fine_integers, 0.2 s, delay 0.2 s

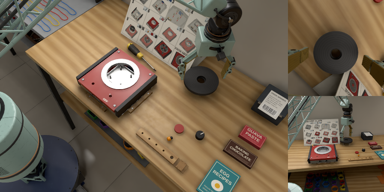R 105 -908 73, 0 2 -100, 7 100 2, 164. Base. Camera -534 -585 947, 54 -6 -84, -12 -99 0
10510,-90822,7269,-1065,-31350,-269,16398,0,0,0

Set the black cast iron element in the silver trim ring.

10590,-90730,7013,-1146,-31368,23,16396,-6,-3,-2
